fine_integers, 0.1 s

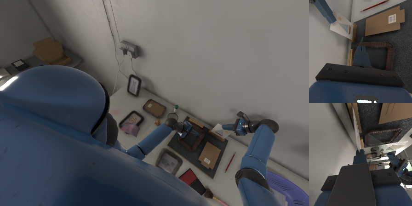R 633 -126 1013, -1 58 -82, -100 -1 0, 0. L 487 11 989, 48 -62 -62, -76 6 -65, 0. Base. Camera 88 45 1746, 46 36 -81, 61 -79 0
63314,-12601,101341,-18757,18646,5999,6,48725,1099,98850,-16511,22715,-13535,42,0,0,0

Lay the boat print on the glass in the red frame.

63313,-12612,101322,-18761,18649,6002,0,48886,1079,98818,-16509,22705,-13539,1442,3,6,2
